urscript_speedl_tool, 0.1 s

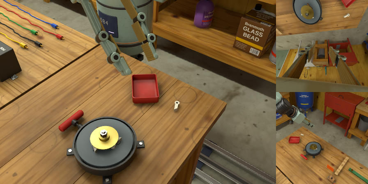R -7 360 473, 45 75 -48, 79 -8 61, 61. Camera 660, 0 70 71, 100 1 0

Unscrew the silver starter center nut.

speedl(in_tool([0.064, -0.073, 0.055, -0.04, 0.51, -0.07]), a=5)
rq_move(217)
